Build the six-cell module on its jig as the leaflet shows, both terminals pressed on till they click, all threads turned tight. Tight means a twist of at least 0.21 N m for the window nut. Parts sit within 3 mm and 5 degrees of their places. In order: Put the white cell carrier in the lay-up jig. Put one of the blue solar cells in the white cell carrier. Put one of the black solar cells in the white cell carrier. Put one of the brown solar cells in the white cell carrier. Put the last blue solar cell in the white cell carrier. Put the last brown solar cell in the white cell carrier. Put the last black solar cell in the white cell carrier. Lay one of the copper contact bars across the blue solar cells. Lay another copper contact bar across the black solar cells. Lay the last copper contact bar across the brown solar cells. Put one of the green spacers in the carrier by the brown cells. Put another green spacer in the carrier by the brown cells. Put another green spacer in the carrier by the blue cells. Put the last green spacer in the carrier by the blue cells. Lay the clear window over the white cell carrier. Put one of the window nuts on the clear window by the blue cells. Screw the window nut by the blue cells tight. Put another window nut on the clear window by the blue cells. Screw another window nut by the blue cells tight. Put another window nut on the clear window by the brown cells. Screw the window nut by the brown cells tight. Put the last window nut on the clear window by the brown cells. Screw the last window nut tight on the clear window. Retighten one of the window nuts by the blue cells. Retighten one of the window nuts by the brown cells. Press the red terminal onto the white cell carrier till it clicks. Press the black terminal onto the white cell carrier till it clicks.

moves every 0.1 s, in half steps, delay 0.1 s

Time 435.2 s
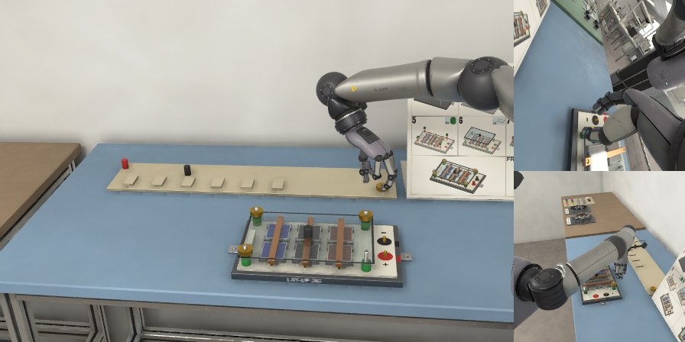C527 R554648525502600498579498439033t513516604i520562605m506562605r492534555e592588498

R527496548501390498500e514454497
R525498551500390500500
R522498552500390500500
R517498553500390500500
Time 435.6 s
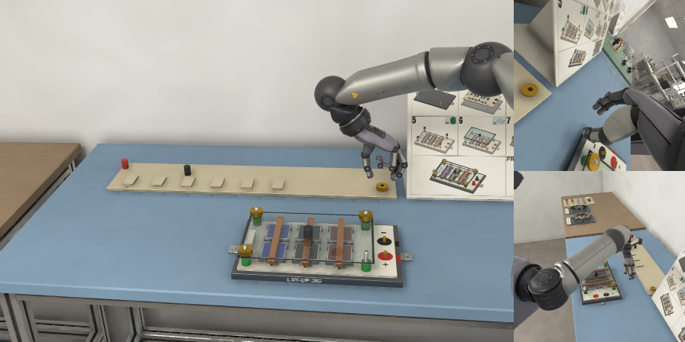C527 R559647533502600500600498493033t513516604i520562605m506562605r492534555e595581498

R514498554500390500500
R510498553500390500500
R510498553502390501500
R508496555502390501500
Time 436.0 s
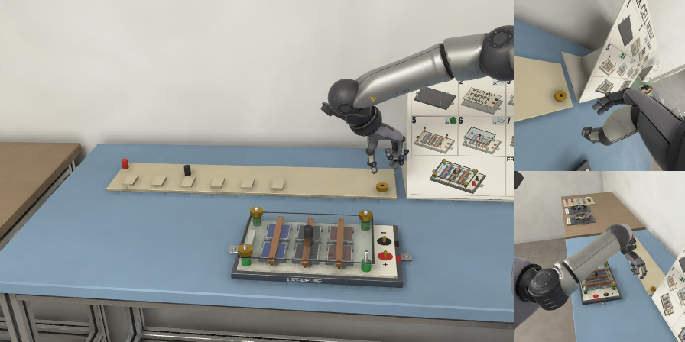C527 R561648542502600501587498550033t513516604i520562605m506562605r492534555e604575500

R508496555502390501500
R508496555500392500500
R507502553500392500500
R506526551500400500500
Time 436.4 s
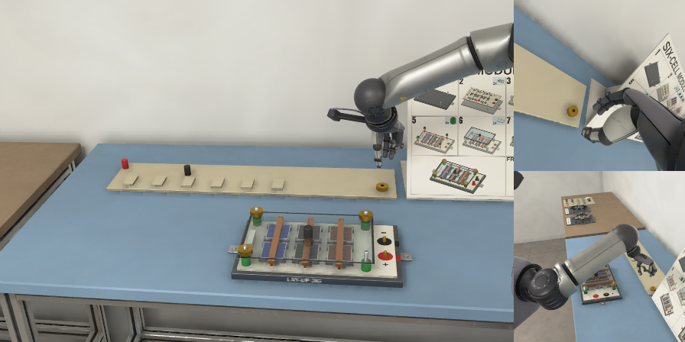C527 R562647551501600501544498590033t513516604i520562605m506562605r492534555e617573501

R505550545500410500500
R504574529500438500500
R503580517
R502562504502486501500
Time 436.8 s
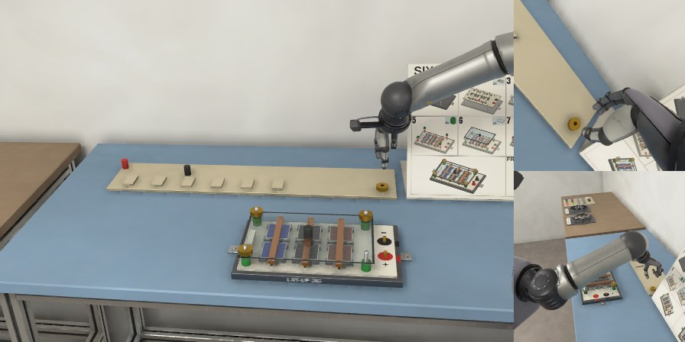C527 R563655558501600501500499600033t513516604i520562605m506562605r492534555e623578503

hold
hold
hold
hold
